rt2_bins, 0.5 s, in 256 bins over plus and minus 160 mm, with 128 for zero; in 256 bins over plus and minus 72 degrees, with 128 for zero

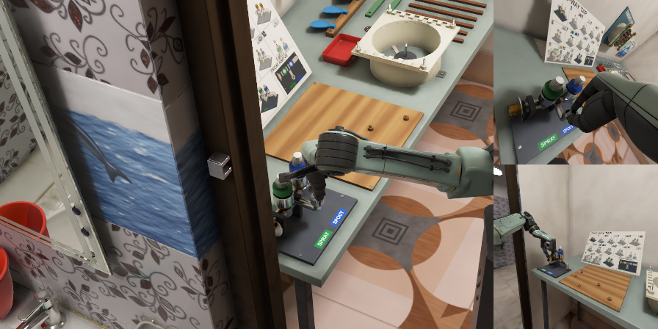R 126 444 111, 5 2 -100, 96 26 5, 1, tips 19 42 148, 22 69 150, 8 54 76, -14 51 67. Camera -1084 283 1347, 71 18 -68, 15 -98 -10

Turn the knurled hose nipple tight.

0 128 128 128 127 128 118 254 128 124 130 127 134 131 128 128 128 128 128 128
